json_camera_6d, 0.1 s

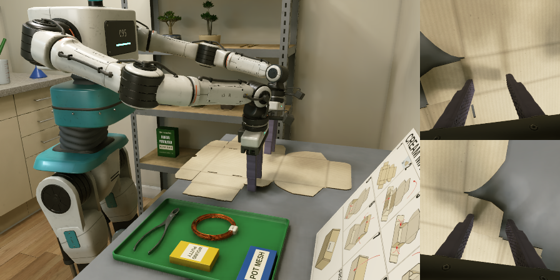R 128 115 1006, 4 90 44, -34 43 -84, 60. L 208 32 1223, -8 99 13, -33 10 -94, 60. Base. Camera 454, -1 -95 -32
{"right": {"position": [0.128, 0.115, 1.006], "rotation": [0.940, 0.113, -0.322, -0.338, 0.429, -0.838], "gripper": 0.060}, "left": {"position": [0.208, 0.032, 1.223], "rotation": [0.940, 0.117, -0.320, -0.331, 0.101, -0.938], "gripper": 0.060}, "base": [0.000, 0.000, 0.000]}

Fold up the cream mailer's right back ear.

{"right": {"position": [0.133, 0.115, 1.022], "rotation": [0.940, 0.102, -0.325, -0.336, 0.432, -0.837], "gripper": 0.060}, "left": {"position": [0.213, 0.047, 1.228], "rotation": [0.940, 0.106, -0.324, -0.335, 0.105, -0.936], "gripper": 0.060}, "base": [0.000, 0.000, 0.000]}
